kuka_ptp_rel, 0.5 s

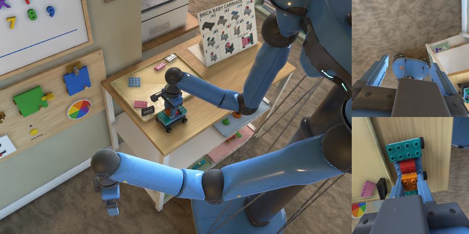R joints 21 -5 113 0 -108 129, 377 -331 95, 0 0 -100, -50 87 0, 31. L joints -11 40 75 0 -115 11, 635 110 241, 0 0 -100, 0 -100 0, 94. Torso joints 716. Base. Camera 567 489 1155, -16 -59 -79, -98 15 8

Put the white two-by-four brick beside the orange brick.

R: PTP_REL {A1 0.22, A2 0.38, A3 1.33, A4 0.01, A5 -1.70, A6 -0.47}
R: GRIP(43.5)
L: PTP_REL {A1 0.00, A2 -0.01, A3 -0.06, A4 0.00, A5 0.07, A6 0.00}
